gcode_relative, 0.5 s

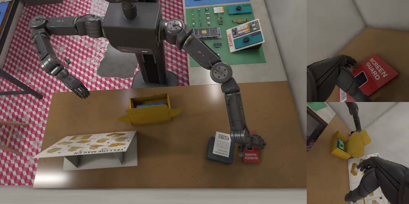R 401 -234 198, 26 12 -96, 33 92 20, 72, tips 12 -3 104, 18 81 106, 3 82 105, -11 82 102, -23 82 89. L 521 668 14, 6 3 -100, 16 -99 -2, 81, tips 13 16 100, 17 -95 101, 4 -96 102, -11 -95 99, -24 -92 82. Base. Camera 750 307 1089, -35 -16 -92, -17 98 -11

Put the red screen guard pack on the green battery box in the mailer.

T1 G91 G1 X0.0 Y0.0 Z0.0 A0.0 B0.0 C0.0 S72.0
T2 G91 G1 X0.1 Y0.2 Z-0.7
T2 M100 (thumb) -0.1 -5.2 2.4
T2 M100 (index) 0.0 5.0 3.0
T2 M100 (middle) 0.0 4.9 2.4
T2 M100 (ring) 0.1 5.9 2.9
T2 M100 (little) -0.1 6.5 4.5
